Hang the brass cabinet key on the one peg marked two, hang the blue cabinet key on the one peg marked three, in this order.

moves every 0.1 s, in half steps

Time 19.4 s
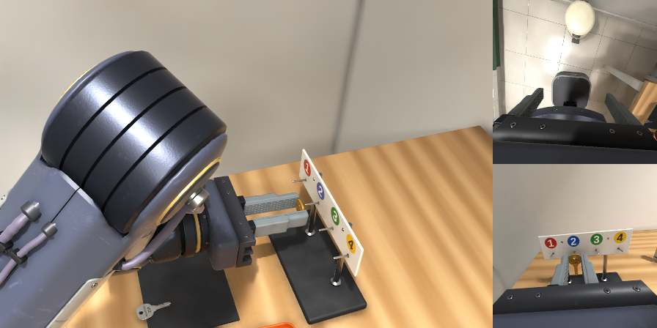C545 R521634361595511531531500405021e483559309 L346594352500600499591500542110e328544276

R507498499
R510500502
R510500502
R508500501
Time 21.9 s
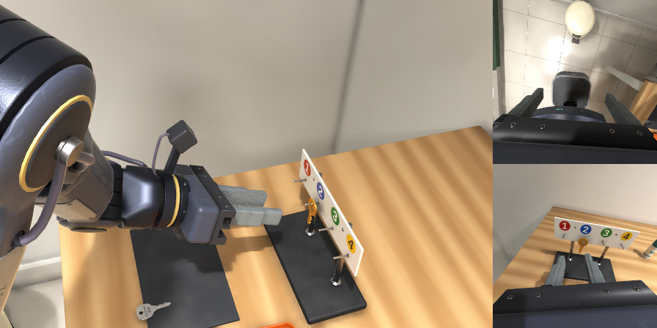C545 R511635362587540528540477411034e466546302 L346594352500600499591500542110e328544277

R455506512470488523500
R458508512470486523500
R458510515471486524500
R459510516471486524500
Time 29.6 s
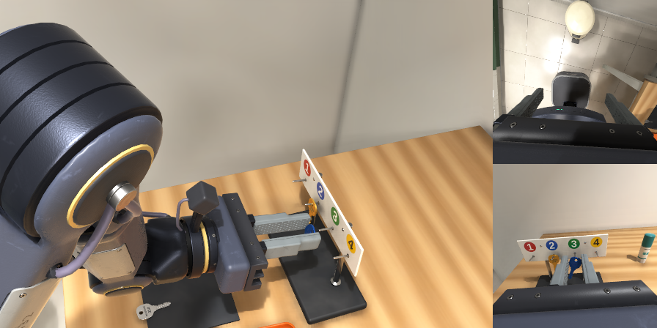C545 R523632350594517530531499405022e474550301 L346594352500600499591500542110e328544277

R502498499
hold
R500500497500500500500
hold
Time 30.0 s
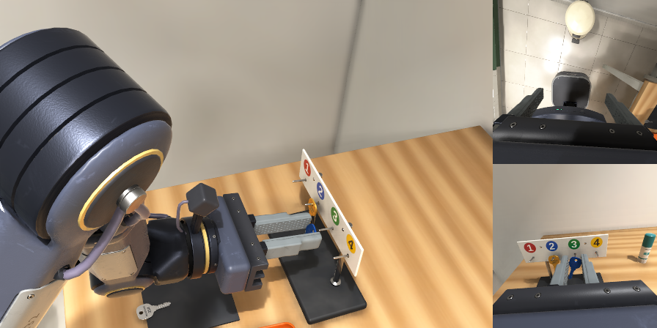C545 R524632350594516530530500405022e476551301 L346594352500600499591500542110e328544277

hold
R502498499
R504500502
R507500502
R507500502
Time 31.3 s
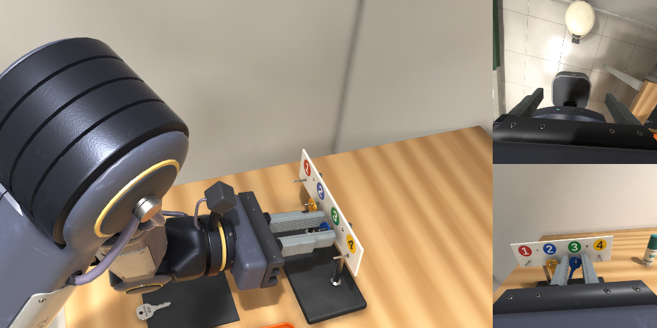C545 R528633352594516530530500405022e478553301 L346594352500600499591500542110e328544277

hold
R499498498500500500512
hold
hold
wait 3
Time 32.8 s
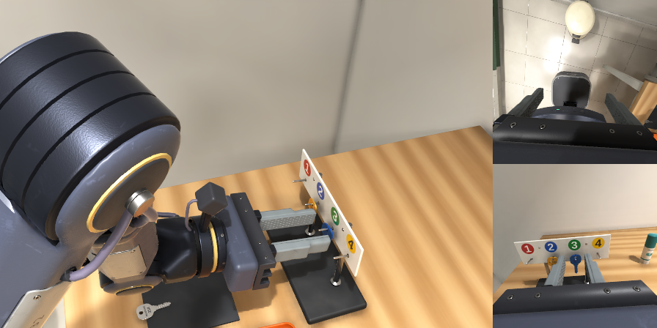C545 R525632351594516530530500405034e476552301 L346594352500600499591500542110e328544277

R442474481
R441464479500500500514
R444460479
R449462483
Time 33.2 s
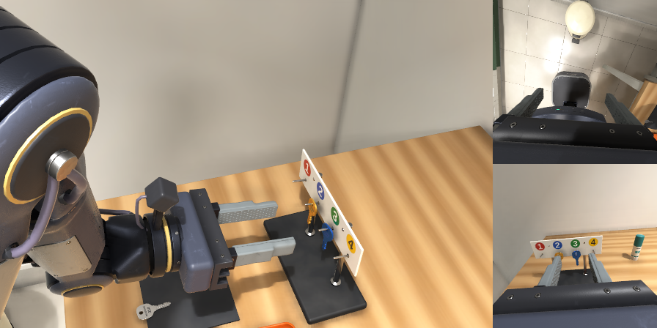C545 R514627348594516530531500405048e464545300 L346594352500600499591500542110e328544277

R464472486
R477480491
R489490493
R497496497500500500503
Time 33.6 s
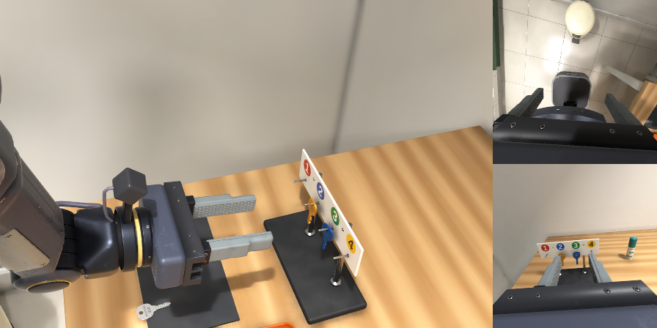C545 R507622345594516530531500405048e455541297 L346594352500600499591500542110e328544277

R500498497
hold
hold
hold
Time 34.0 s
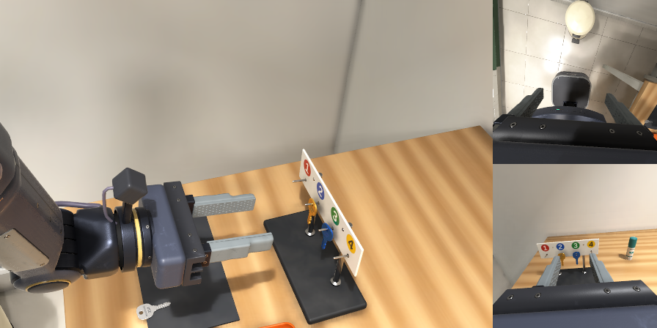C545 R507622345594516530531500405051e455541297 L346594352500600499591500542110e328544277

hold
hold
hold
hold
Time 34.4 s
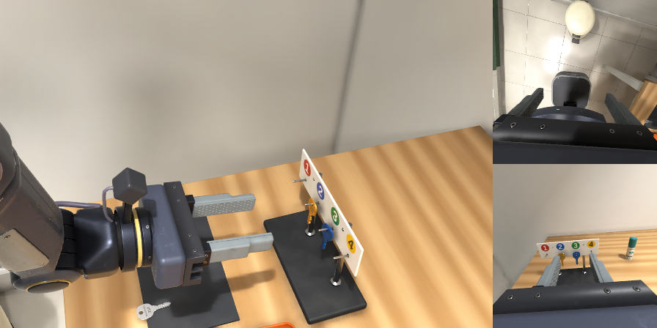C545 R507622345594516530531500405051e455541297 L346594352500600499591500542110e328544277

hold
hold
hold
hold
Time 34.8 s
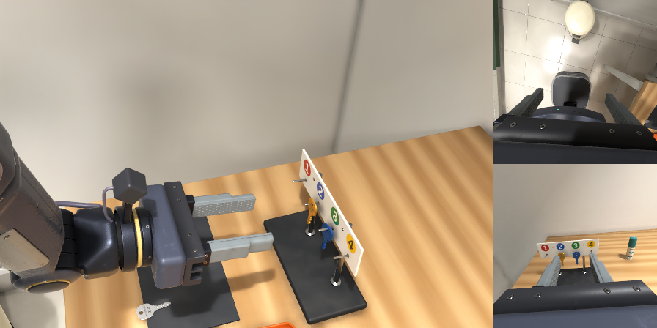C545 R507622345594516530531500405051e455541297 L346594352500600499591500542110e328544277

done
